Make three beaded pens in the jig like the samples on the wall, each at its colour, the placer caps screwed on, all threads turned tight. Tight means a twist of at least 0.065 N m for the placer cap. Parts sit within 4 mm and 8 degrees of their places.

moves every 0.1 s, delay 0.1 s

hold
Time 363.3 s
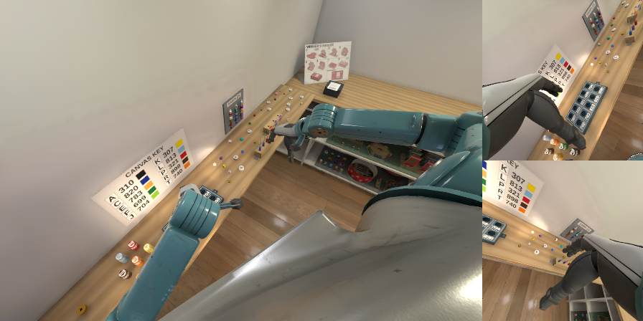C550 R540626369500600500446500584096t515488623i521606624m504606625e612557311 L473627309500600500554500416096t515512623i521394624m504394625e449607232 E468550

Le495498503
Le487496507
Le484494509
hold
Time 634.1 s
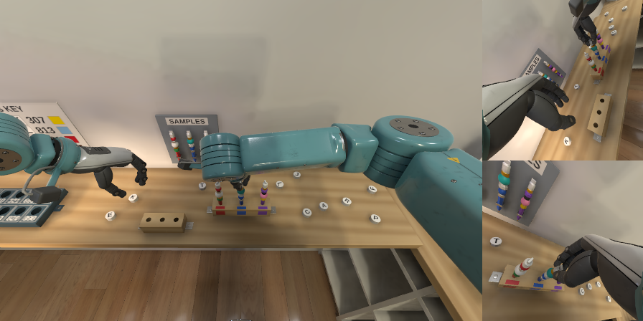C545 R504601330500600500542500591006t515535624i524557625m507556624e566549306 L438590319500600500443500418030t515476625i524431625m506431625e371538249 E500545

Rt501503499m500499500
R500500499500497500500t500502500i500498500m500499500
R500499499500493500500t499500500i499500500m500500499e505491501
R501499500500477500500t500499500i500501500m500501500
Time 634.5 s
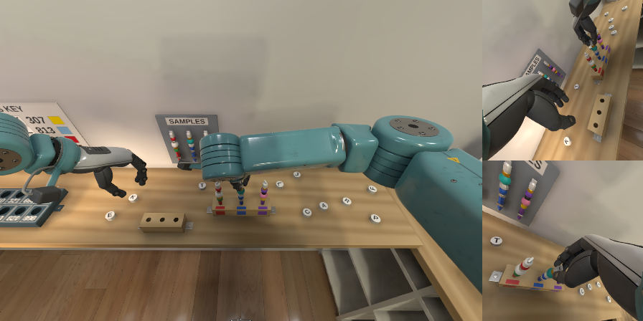C545 R504601330500600500538500593008t514534624i524557626m507556625e567548306 L438590319500600500443500418030t515476625i524431625m506431625e371538249 E500545

R501500501500459500500t500499500i500502500m500502500
R502500500500448500500t500498500i500502500m500503500e547489493
R502499500500445500500t500497500i500503500m500504500
R501499500499447500500i500504500m500504500
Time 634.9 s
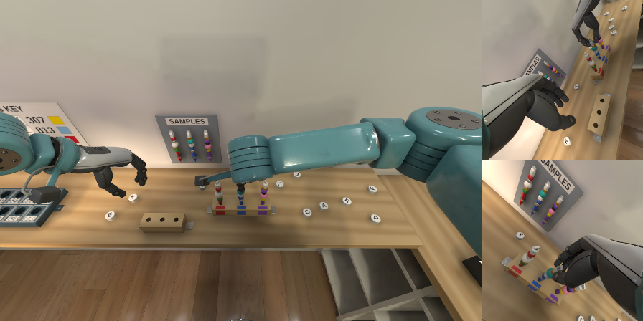C545 R504601330500600500479500598012t514533624i524560626m507559625e585544304 L438590319500600500443500418030t515476625i524431625m506431625e371538249 E500545

R501500501499449500500i500504499m500503500e534493489
R502500502500452501500m500502500
R501500501500458501500i500501500
R501499502500462501500t501499500
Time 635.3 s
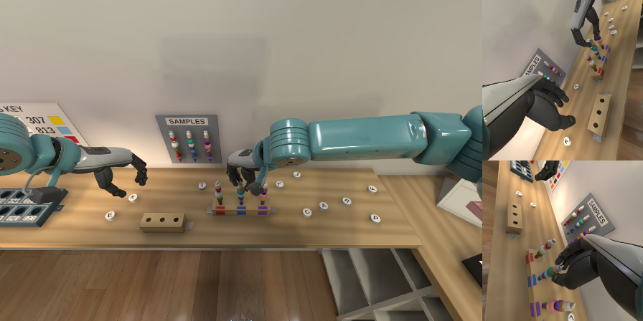C545 R505601330501600500415501553018t514531624i524564625m507563625e595541300 L438590319500600500443500418030t515476625i524431625m506431625e371538249 E500545

R500500502500462500500m500501500
R500500502500462500500e492506503
R500500501500461500500m500501501
R499499501500457500500
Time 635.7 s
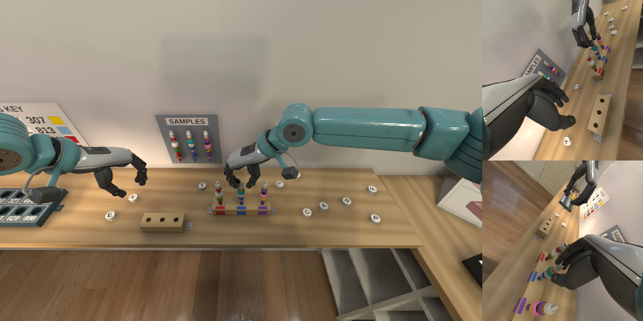C545 R505601331501600500400501507019t515530624i524564626m507563625e592544302 L438590319500600500443500418030t515476625i524431625m506431625e371538249 E500545

R499500500499451500500
R499500501500447500500e455508511
R498500501500446500500
R498500501500445500500
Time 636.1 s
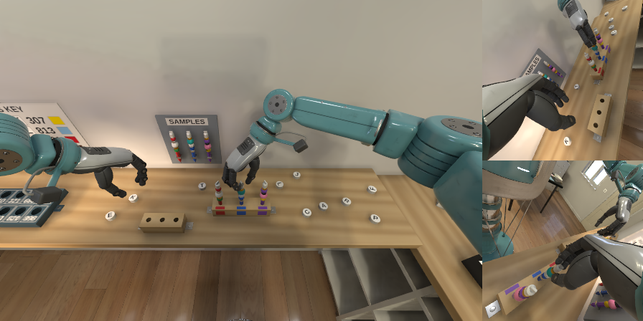C545 R505601331500600500427500432019t515530624i524564626m507564626e573548306 L438590319500600500443500418030t515476625i524431625m506431625e371538249 E500545

R499500500500445500500
R499500499500461499500
R500500500501483499500
hold
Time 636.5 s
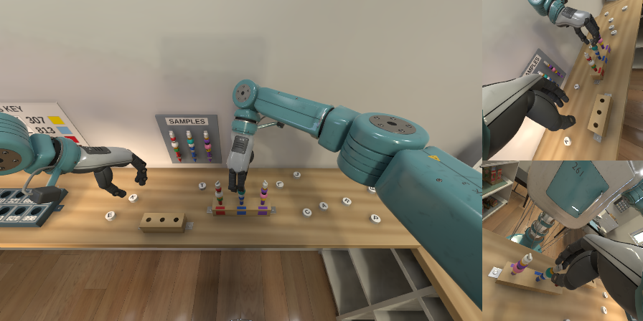C545 R504601331499600499473499404019t515530624i524564626m507564626e554548305 L438590319500600500443500418030t515476625i524431625m506431625e372538249 E500545

hold
R500500500
hold
Rt500503500i500495500m500495500
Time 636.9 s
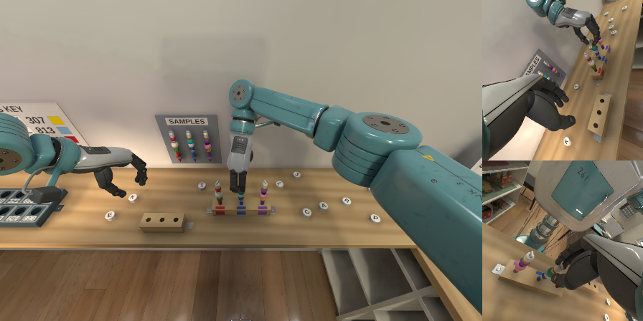C545 R504601331500600500474500403019t515530624i524564626m507564626e554548305 L438590319500600500443500418030t515476625i524431625m506431625e372538249 E500545

R500500501500502499500t500504500i500494500m500494500
R500500501500506499500t500504500i500494499m500494499e506497500
R500501500500512500500t500504500
R501501500500520500500t500501500
